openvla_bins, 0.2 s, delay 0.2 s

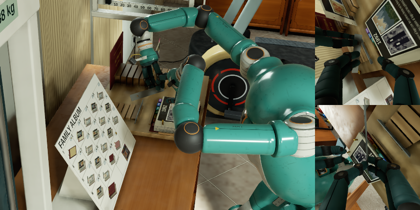R -3 -70 1943, 28 96 4, -54 12 84, 0, tips 0 -7 144, 12 7 146, -12 7 146. L 26 -45 1868, -41 36 84, 51 85 -12, 41, tips 0 32 146, 12 -26 147, -12 -26 147. Base. Camera 1104, 5 -85 -53

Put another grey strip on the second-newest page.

131 127 126 124 135 127 0 128 128 128 128 128 128 128 128 128 118 125 127 134 133 144 66 128 126 128 128 127 128 128 128 128 128 128 128
